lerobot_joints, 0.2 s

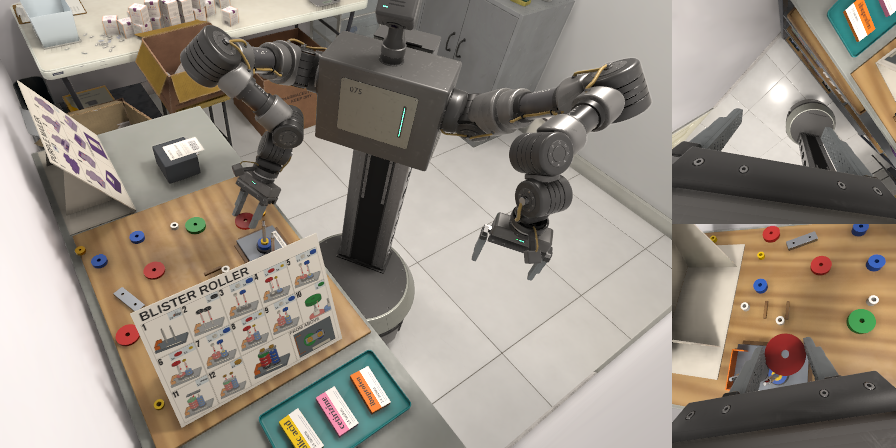R joints 121 13 -131 140 -72 -26 50, 479 -226 153, 54 -18 -82, -31 -95 0, 54. L joints -29 140 32 103 -69 38 137, 479 414 315, 0 0 -100, 0 -100 0, 110. Torso joints 735. Base. Camera 1188 245 1090, -63 -19 -75, -37 92 8
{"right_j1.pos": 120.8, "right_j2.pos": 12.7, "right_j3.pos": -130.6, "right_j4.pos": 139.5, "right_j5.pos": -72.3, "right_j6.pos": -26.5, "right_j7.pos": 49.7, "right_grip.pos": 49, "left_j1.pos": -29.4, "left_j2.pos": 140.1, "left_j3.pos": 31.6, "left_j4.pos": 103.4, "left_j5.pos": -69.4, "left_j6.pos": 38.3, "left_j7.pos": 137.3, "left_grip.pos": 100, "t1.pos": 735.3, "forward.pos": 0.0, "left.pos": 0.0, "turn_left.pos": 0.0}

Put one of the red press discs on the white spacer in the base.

{"right_j1.pos": 123.1, "right_j2.pos": 5.8, "right_j3.pos": -130.9, "right_j4.pos": 135.0, "right_j5.pos": -71.8, "right_j6.pos": -17.3, "right_j7.pos": 60.5, "right_grip.pos": 40, "left_j1.pos": -29.5, "left_j2.pos": 140.1, "left_j3.pos": 31.7, "left_j4.pos": 103.4, "left_j5.pos": -69.3, "left_j6.pos": 38.3, "left_j7.pos": 137.4, "left_grip.pos": 100, "t1.pos": 735.8, "forward.pos": 0.0, "left.pos": 0.0, "turn_left.pos": 0.0}
